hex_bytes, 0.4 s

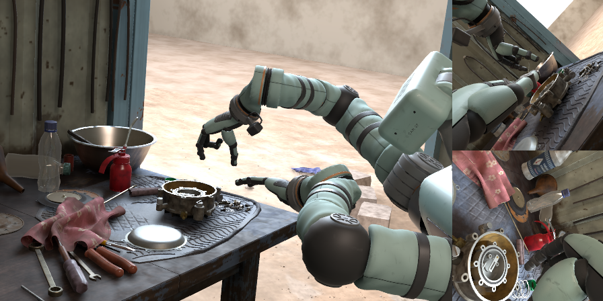R 17 406 1514, 8 95 31, -96 -2 29, 38, tips 13 3 106, 13 72 106, 5 37 62. L 109 462 1341, -34 86 39, 56 51 -65, 28, tips 58 -73 73, 27 -108 92, 4 -119 96. Camera 545, 2 25 97, 100 -9 0

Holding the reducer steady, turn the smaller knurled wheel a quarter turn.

8887B397A8A49579E8C0F80288A80080076D80080080080087879A8A98577D27C8E667CD7DA7F47EC89A8498008BE858
